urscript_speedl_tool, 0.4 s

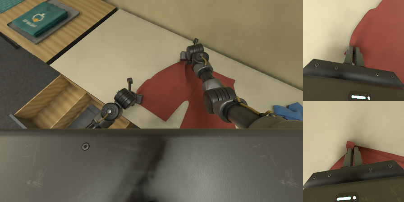R 238 699 623, 4 86 51, 100 0 -8, 6. L -88 700 345, 14 86 49, 97 -1 -25, 8. Base. Head 0 66. Camera 876, 0 91 41, 100 0 0

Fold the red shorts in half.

speedl(in_tool([0.006, 0.004, -0.013, 0.01, 0.01, 0.00]), a=5) # right
rq_move(239) # right
speedl(in_tool([0.010, 0.008, -0.025, 0.00, 0.00, 0.00]), a=5) # left
rq_move(244) # left
set_base([0.000, 0.000, 0.000])
set_head([0.00, 0.00])
